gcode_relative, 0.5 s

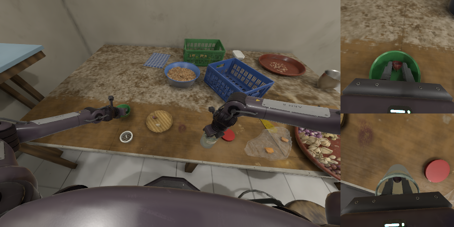R 443 -189 83, 9 5 -99, 42 -91 0, 22. L 628 394 31, 72 2 -69, 3 -100 0, 28. Base. Head 5 52. Camera 129 7 670, 61 5 -79, 9 -100 0

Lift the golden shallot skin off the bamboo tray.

T1 G91 G1 X-0.3 Y-0.7 Z0.4 A0.0 B0.0 C0.0 S37.4
T2 G91 G1 X0.0 Y0.0 Z0.0 A0.0 B0.0 C0.0 S41.4
